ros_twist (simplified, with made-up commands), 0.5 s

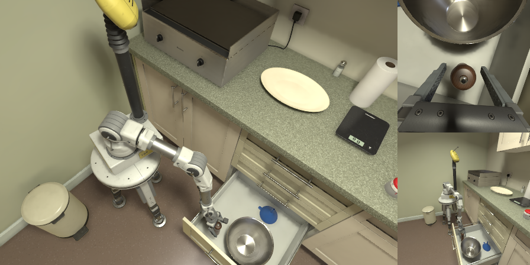R 503 228 107, 34 16 -93, 41 -91 -1, 80. Camera 657 -113 1560, -43 38 -82, 62 78 4

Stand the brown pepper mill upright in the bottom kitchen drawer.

twist: {linear: {x: -0.013, y: -0.005, z: 0.179}, angular: {x: 0.00, y: 0.00, z: 0.00}}
gripper: {position: 0.080}
